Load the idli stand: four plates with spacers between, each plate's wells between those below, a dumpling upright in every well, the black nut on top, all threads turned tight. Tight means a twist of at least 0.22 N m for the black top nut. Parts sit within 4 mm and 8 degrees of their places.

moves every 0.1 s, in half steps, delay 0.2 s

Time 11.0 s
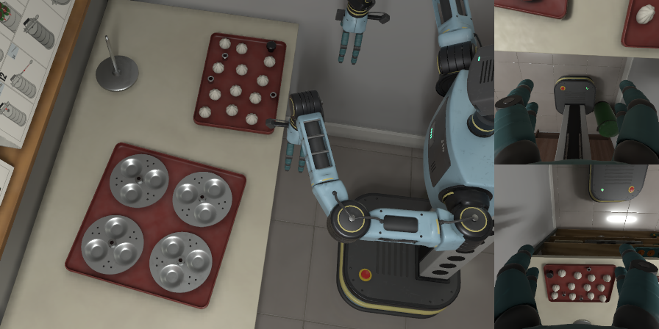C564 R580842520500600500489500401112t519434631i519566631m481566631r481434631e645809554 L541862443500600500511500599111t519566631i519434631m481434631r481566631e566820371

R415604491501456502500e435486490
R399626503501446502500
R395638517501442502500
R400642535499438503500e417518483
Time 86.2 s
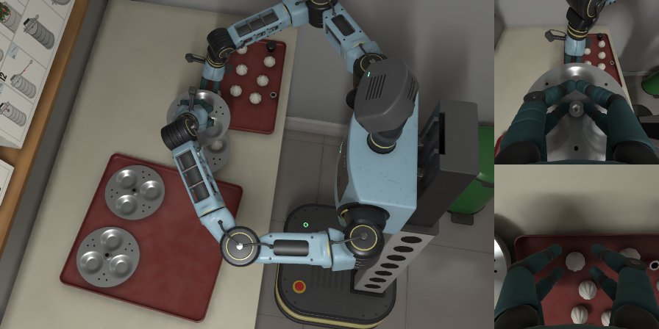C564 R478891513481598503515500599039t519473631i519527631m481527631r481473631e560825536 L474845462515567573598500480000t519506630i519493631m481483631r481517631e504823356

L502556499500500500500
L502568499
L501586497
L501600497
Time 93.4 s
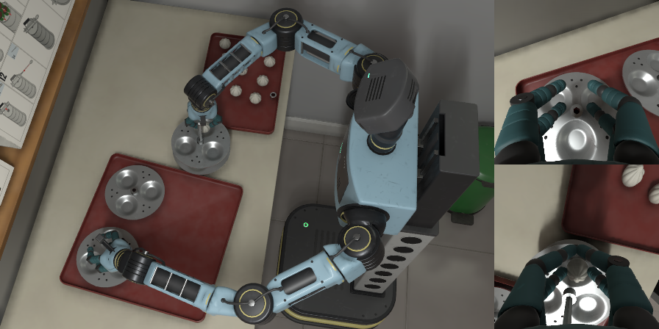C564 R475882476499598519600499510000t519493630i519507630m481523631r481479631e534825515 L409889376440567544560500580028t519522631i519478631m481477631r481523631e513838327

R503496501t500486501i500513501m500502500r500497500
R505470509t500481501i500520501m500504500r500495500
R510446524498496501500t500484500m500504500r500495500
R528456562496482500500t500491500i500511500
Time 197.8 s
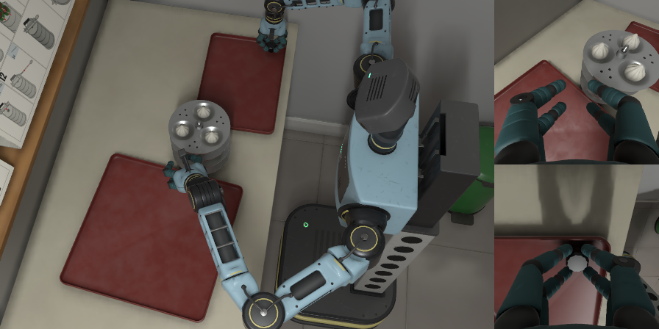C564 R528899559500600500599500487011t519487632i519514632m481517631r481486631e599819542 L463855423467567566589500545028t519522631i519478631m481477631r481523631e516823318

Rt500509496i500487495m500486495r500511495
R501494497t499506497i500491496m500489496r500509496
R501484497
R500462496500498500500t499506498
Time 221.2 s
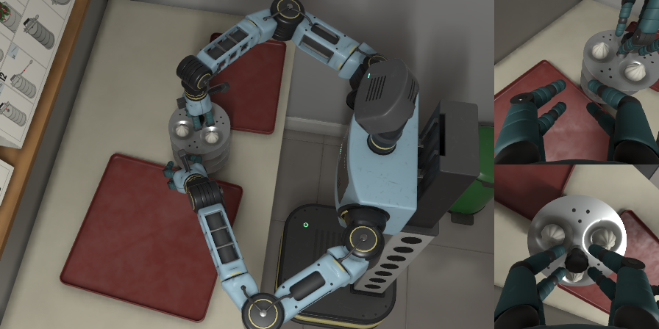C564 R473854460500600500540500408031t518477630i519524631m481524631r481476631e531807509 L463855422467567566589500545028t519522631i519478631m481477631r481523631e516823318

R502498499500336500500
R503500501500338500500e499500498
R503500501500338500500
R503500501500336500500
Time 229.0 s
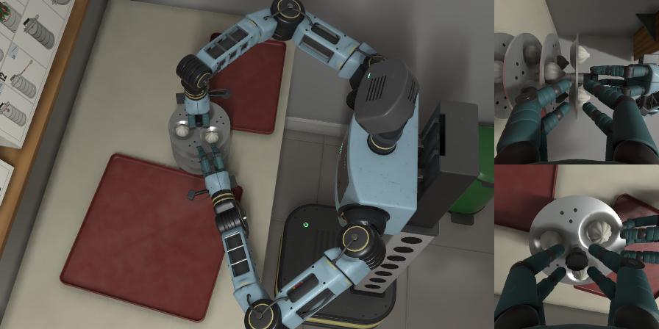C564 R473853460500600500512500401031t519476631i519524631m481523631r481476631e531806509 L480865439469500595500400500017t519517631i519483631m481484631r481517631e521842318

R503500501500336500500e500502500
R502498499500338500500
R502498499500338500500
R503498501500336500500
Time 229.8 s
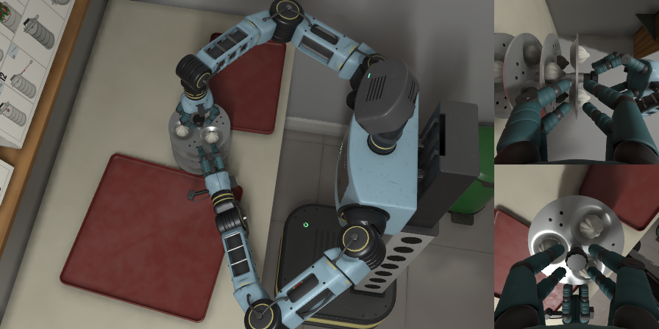C564 R473853460500600500590500543031t519476631i519524631m481523631r481476631e530808509 L480865439469500595500400500017t519517631i519483631m481484631r481517631e521842318

R502498499500336500500
R503498501500338500500
R503500501499338498500
R503500501499336498500
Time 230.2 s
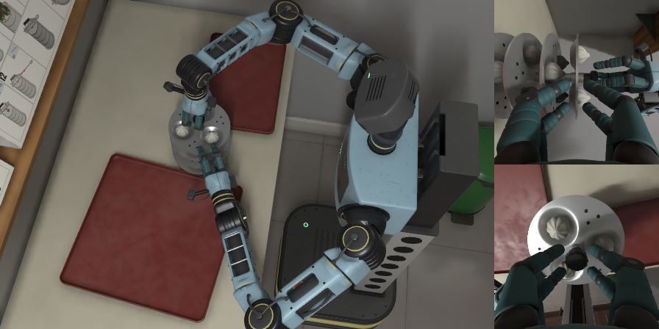C564 R473853460500600500523500597031t519476631i519524631m481523631r481476631e530809509 L480865439469500595500400500017t519517631i519483631m481484631r481517631e521842318

R503500501499336498500
R502498499498336501500
R502498499498336501500e499500498
R503498501498336501500
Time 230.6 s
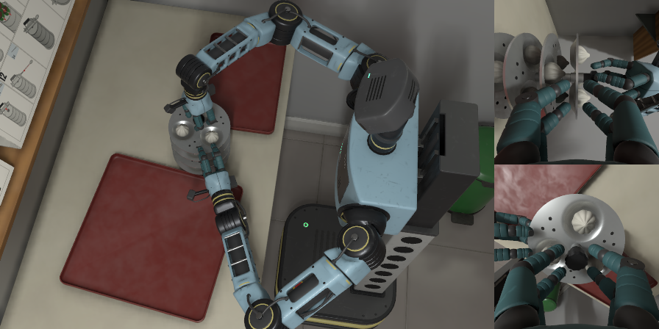C564 R473853460501600500439500579031t519476631i519524631m481523631r481476631e530811509 L480865439469500595500400500017t519517631i519483631m481484631r481517631e521842318

R503498501500338500500t500502500i500498500m500497500r500502500
R503498501500350500500t500505500i500495500m500495500r500505500
R500500500500368500500i500495500m500495500
R500500500500406500500t500504500i500495500m500495500r500505500
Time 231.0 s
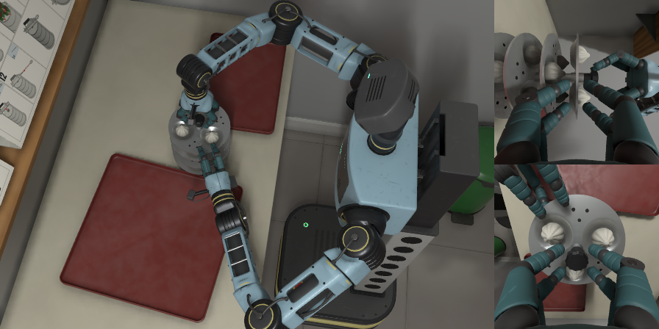C564 R473853460500600500401500513031t519476631i519524631m481523631r481476631e530811509 L480865439469500595500400500017t519517631i519483631m481484631r481517631e521842318

R503500501500446500500t500504500i500495500m500495500r500505500
Rt500504500i500495500m500495500r500505500
Rt500504500i500495500m500495500r500505500
Rt500504500i500495500m500495500r500505500
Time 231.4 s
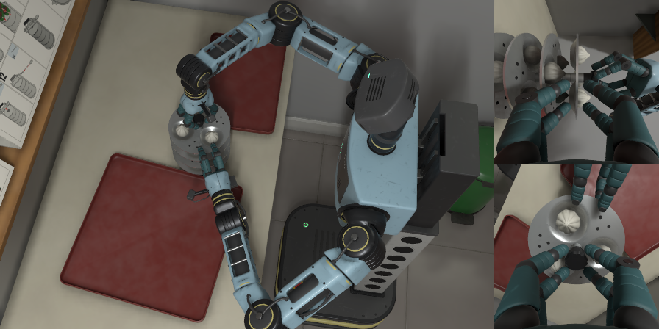C564 R473853460500600500416500445019t519482631i519518631m481517631r481482631e530811509 L480865439469500595500400500017t519517631i519483631m481484631r481517631e521842318

Rt500504500i500500499m500500499r500500499
R503500501500510500500t499502499i500496498m500495498r500504498
R502506499500538500500t499510495i500482492m500482491r500517492
R502508499500572500500t500515492i500473486m500473486r500526487 Lt500495500i500505500m500505500r500495500
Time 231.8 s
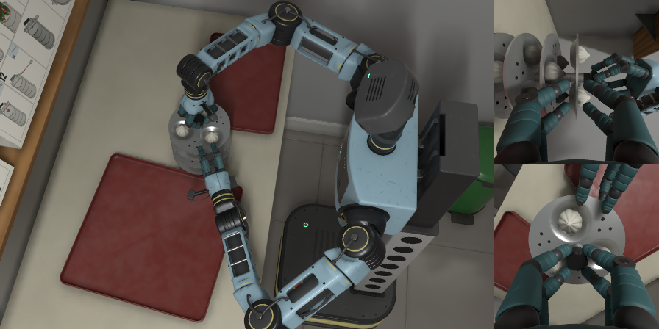C564 R473853460500600500418500443013t519487631i519515631m481515632r481485631e530812509 L480865439469500595500400500017t519517631i519483631m481484631r481517631e521842318

R502508499500610500500t500514493i500476488m500475487r500523489
R503506501500638500500t500515493i500476487m500474486r500524487 Lt500495500i500505500m500505500r500495500
R503506501500656500500t499516492i500473485m500472484r500527485 Lt500495500i500505500m500506500r500495500
R503506501500662500500t499518490i500470482m500469481r500529482e499492498 Lt500495500i500505500m500505500r500495500
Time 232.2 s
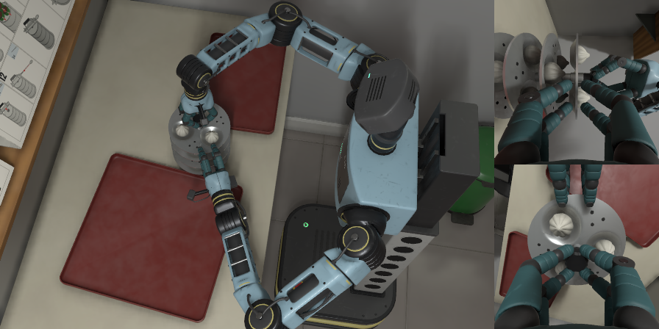C564 R473853460500600500402500479006t519489629i519511630m481511630r481489630e530812509 L480865439469500595500400500009t519512631i519487631m481487631r481513631e521842318

R503506501500664500500r500530482 Lt500495500i500505500m500506500r500495500
R503506501500664500500t499518491 L503498501t500499500i500505500m500505500r500495500
R503506501500664500500r500529482 L505498501500496500500t500497499i500503499m500504498r500498499
R502506499500666500500 L507498503500494500500t500493497i500509496m500509495r500492496
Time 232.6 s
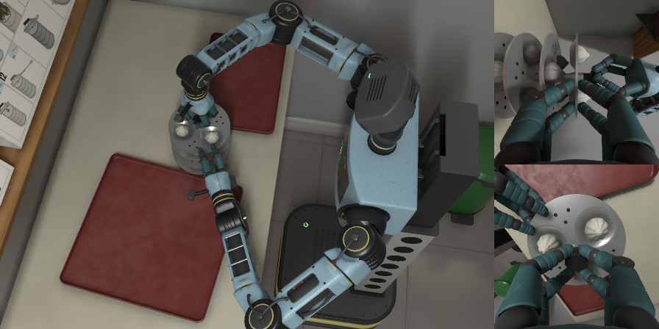C564 R473854460500600500421500561005t519489629i519511630m481510630r481489630e530811509 L480865439469500595500400500000t519508632i519491632m481492632r481508631e521842318

R502506499500666500500 Lt500489495i500514493m500515492r500486493
R502506499500666500500 L505500501t500489494i500516491m500517491r500484491
R502506499500664500500 Lr500485492
R503506501500664500500
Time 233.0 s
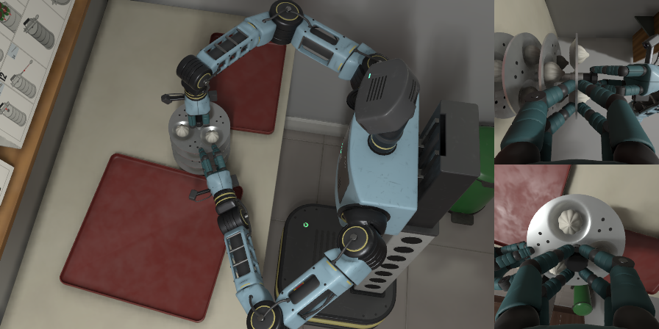C564 R473854460500600500487500599005t519489629i519511630m481510630r481489629e530810509 L480865439467500594500400500000t519507631i519493631m481493631r481507631e522844317

R503506501500664500500 Li500515492r500486493
R503506501500666500500
R501506502502666499500e502490499
R501506502502666499500
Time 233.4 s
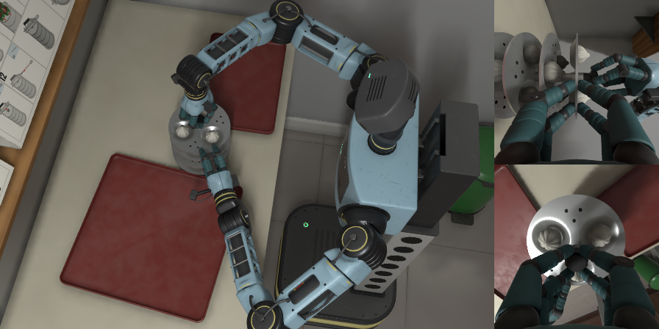C564 R473854460500600500569500572005t519489629i519511630m481510630r481489630e530810509 L480865439467500594500400500000t519507631i519493631m481493631r481507630e522844317

R501506502502664499500
R501506502501664502500
R501506502501666502500
R501506502501660502500
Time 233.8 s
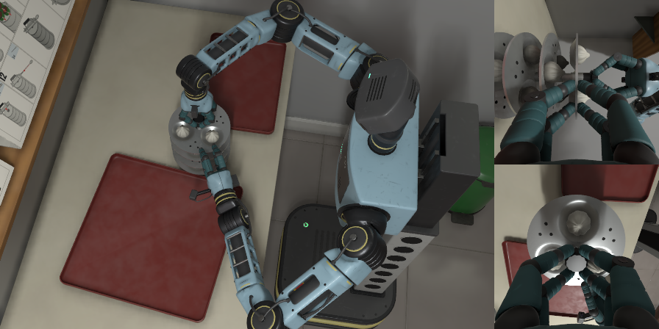C564 R473854460500600500598499481005t519489629i519511630m481510630r481489629e531808509 L480865439467500594500400500000t519507630i519493631m481493631r481507630e522844318

R501506502500644500500
R501506502502618499500
R501506502502578499500
hold
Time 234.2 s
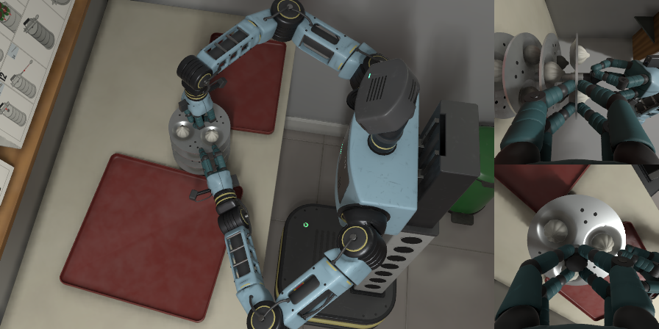C564 R473854460500600500552500415003t520490629i519510629m481510630r481490629e531807510 L480865439467500594500400500000t519507630i519493631m481493631r481507630e522844318

hold
L504498500
hold
hold
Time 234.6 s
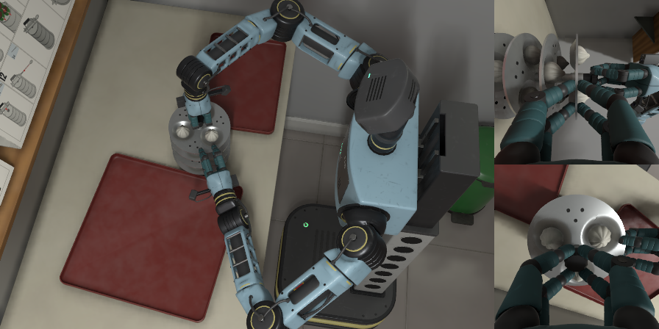C564 R473854460500600500530500405003t520490629i519509629m481510630r481490629e531807509 L480865439467500594500400500000t519507630i519493631m481493631r481507630e522844318

R501506502500512500500
R501506502500524500500 L502498499500502500500
R501506502500536500500
R501506502500540500500
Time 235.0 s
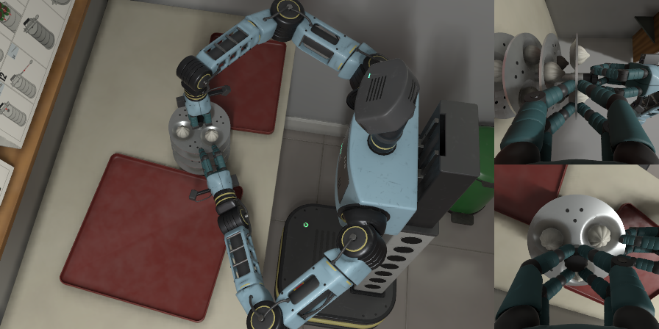C564 R473854460500600500528500404003t520490629i519509629m481510630r481490629e531807509 L480865439467500594500400500000t519507630i519493631m481493631r481507630e522844318

R502506503500534500500
R502506503500524500500
hold
hold
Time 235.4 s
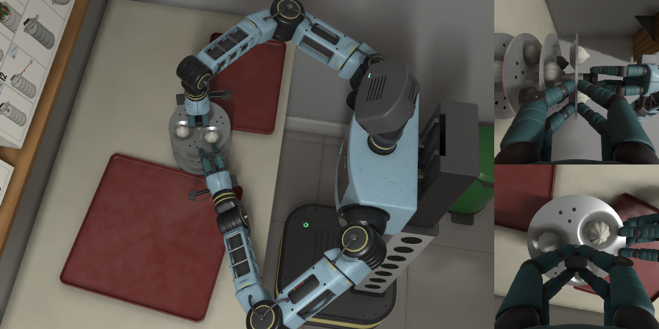C564 R473854460500600500510500401002t520491629i519509629m481510630r481490629e531807509 L480865439467500595500400500000t519507630i519493631m481493631r481507630e522844318

hold
hold
hold
hold
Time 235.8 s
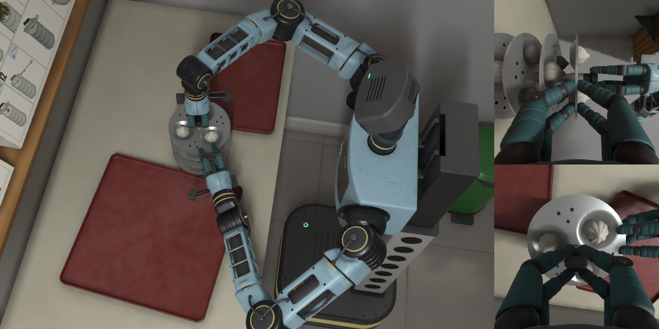C564 R473854460500600500507500400002t520491629i519509629m481510630r481490629e531807509 L480865439467500595500400500000t519507630i519493631m481493631r481507630e522844318

R503506501500514500500
R503508501500528500500 Lt500491496i500516492m500517491
R502508503500538500500
R502508503502540499500
R502508503502532499500
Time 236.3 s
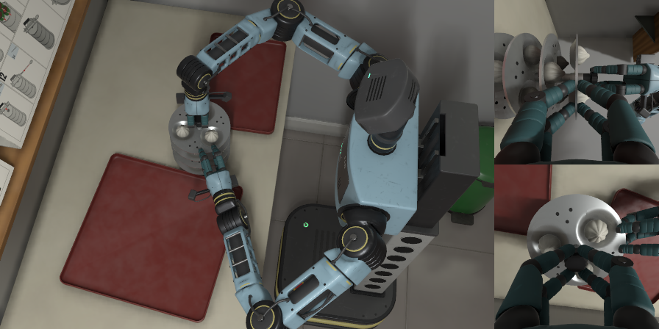C564 R473854460500600500502500400002t520491629i519509629m481510630r481490629e531807509 L480865439467500595500400500000t519507630i519493631m481493631r481507630e522844318

hold
hold
hold
hold
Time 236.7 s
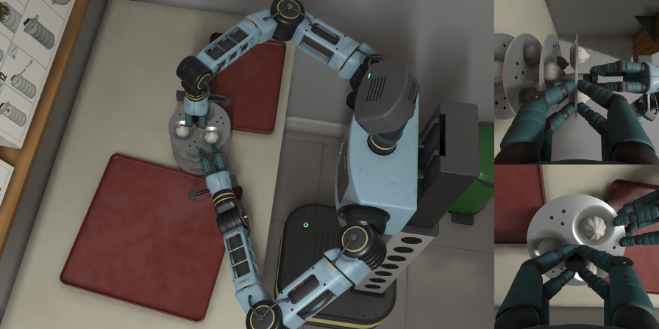C564 R473854460500600500486500401002t520491629i519509629m481510630r481490629e531806509 L480865439467500595500400500000t519507631i519493631m481493631r481507630e521844318

R501504502500488500500
R501502502500474500500r500528483 Lt500493497i500512494m500513493r500490495
R502500503500472500500t499510495i500481489m500480488r500519489 L506498499t500498499i500504498m500504498r500497498
Rt499496500i500500498m500499498r500501498 L505498497t500501500i500499500m500499500r500501500
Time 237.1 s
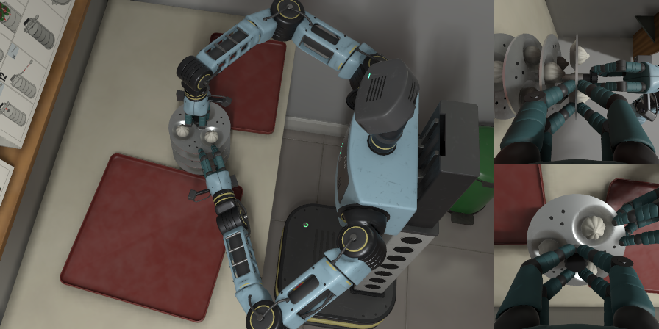C564 R473854460500600500485500401002t520491629i519509629m481510630r481490629e531806509 L480865439467500595500400500000t519507631i519493631m481493631r481507630e521844318

Rt499486502i500513501m500514501r500488501 Lt500503500i500497500m500497500r500503500
R502494503t499484503i500515502m500516502r500486502 L504498495t500505500i500495500m500496500r500505500
R501470502t499484503i500516503m500516502r500485503 L511498479t500508500i500492500m500492499r500508500
R500438500t499494501i500509502m500508501r500492502 L516498460i500494500
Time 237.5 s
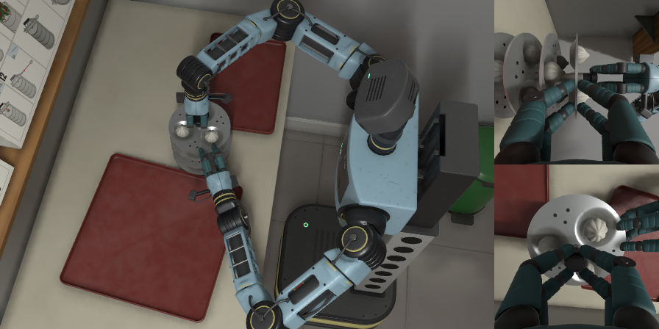C564 R473854460500600500498500400009t520487629i519512629m481513629r481487629e531807509 L480865439467500595500400500002t519509631i519491631m481490632r481508631e522844317

R495404499t499500500i500502500m500502500r500498500 L521498438m500496500
R489384497m500499500 L519494423
R485384498 L507488411
R483398499i500499500 L491480407
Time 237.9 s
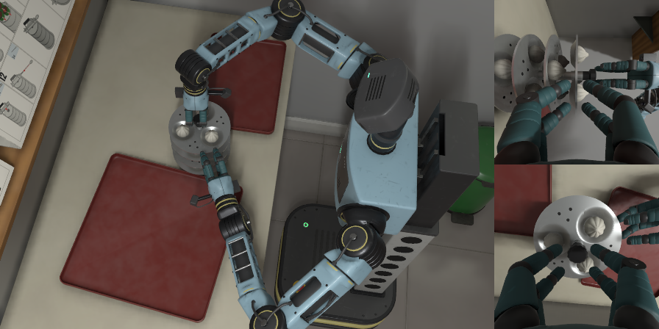C564 R473849460500600500499500400037t519473631i519526632m481526631r481474632e531804508 L481865435467500594500400500015t519516631i519484631m481484631r481515631e524841313

R488432500m500499500 L480478414
R494462501 L479480431
R498486501500500500500 L485486455
R501496502
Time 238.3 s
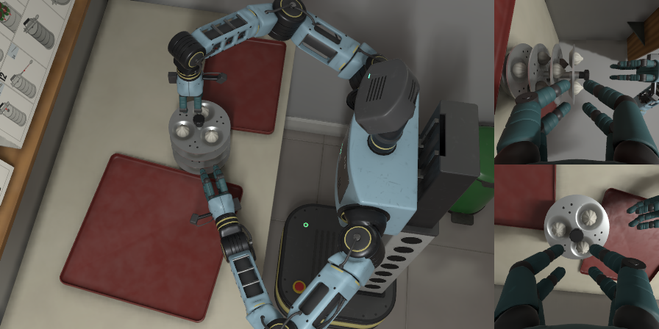C564 R470831460500600500499500400033t519475631i519525631m481525631r481475631e530797502 L482863421467500594500400500017t519517631i519484631m481484631r481516631e530833304

hold
L502498499
hold
hold
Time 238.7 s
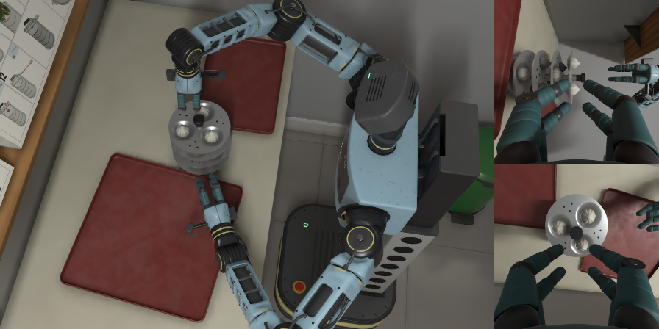C564 R469828460500600500499500400033t519475631i519525631m481525631r481475631e530796501 L479861414467500595500400500017t519517631i519484631m481484631r481516631e532829302

R507510512499476498500t500497500i500503500m500503500r500497500
R510524524501450497500
R517540539501420495500t500497500i500503500m500503500r500497500
R519550547501400495500
R522558552503388493500
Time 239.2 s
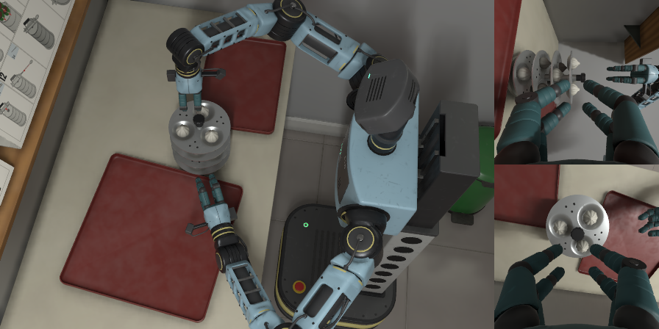C564 R470830461501600500508500400037t519473631i519526631m481526631r481473631e530797503 L479861414467500595500400500017t519517631i519484631m481484631r481516631e532829302

R523560554503382493500
R525560553506380494500e521526543
R524558551506382494500
R521550546507398496500
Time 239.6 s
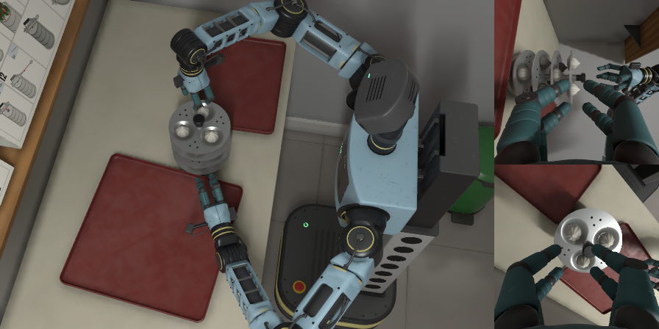C564 R472837468503600502554500416040t519472631i519528631m481528631r481472631e532802509 L479861414467500595500400500017t519517631i519484631m481484631r481516631e532829302

R517540536505418497500
R512524523503448498500
R507512512502472499500
hold
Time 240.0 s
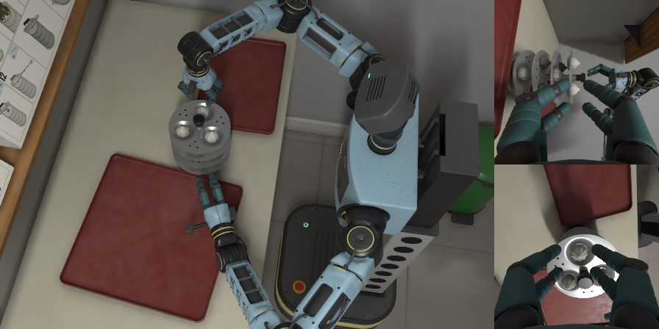C564 R475847476502600508594500467040t519472631i519528631m481528631r481472631e536805516 L480861414467500595500400500017t519517631i519484631m481484631r481516631e532829302

hold
hold
hold
R501520495
